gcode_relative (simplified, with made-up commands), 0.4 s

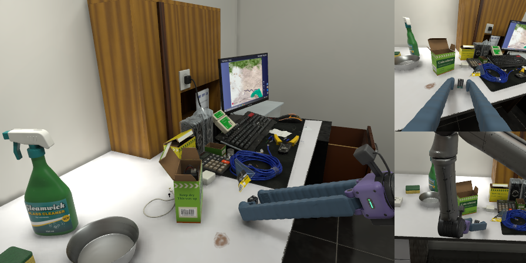R 681 -191 35, 35 -78 -52, -91 -41 0, 52. Camera 980 312 449, -26 -90 -34, -96 28 -3

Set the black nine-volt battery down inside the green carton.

G91 G1 X4.6 Y-0.6 Z7.2 A6.1 B2.7 C-15.2 S51.7
